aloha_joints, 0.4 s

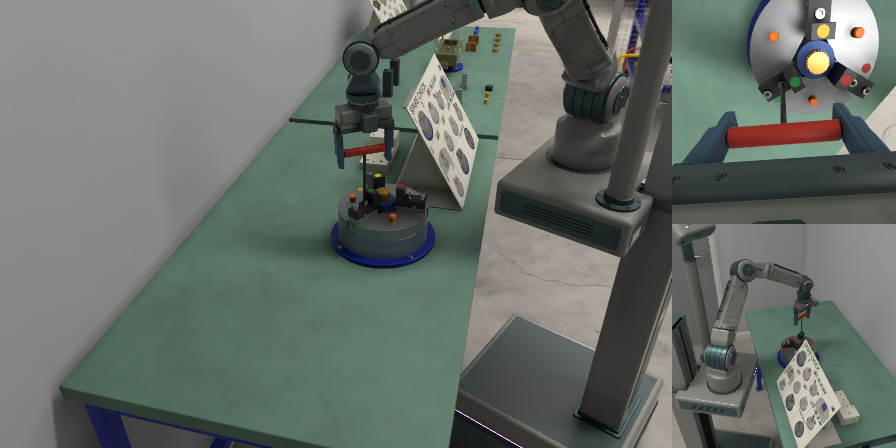R joints -84 38 -44 91 29 64 67, 370 448 1077, -2 0 -100, -55 -83 1, 95. Torso joints 596. Base. Camera -357 1366 1679, 56 -62 -55, -76 -65 -4
[-1.473, 0.662, -0.762, 1.582, 0.508, 1.113, 1.164, 0.86, 0.596, 0.000, 0.000, 0.000]

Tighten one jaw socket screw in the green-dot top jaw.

[-1.585, 0.735, -0.954, 1.588, 0.656, 1.153, 1.928, 0.77, 0.595, 0.000, 0.000, 0.000]
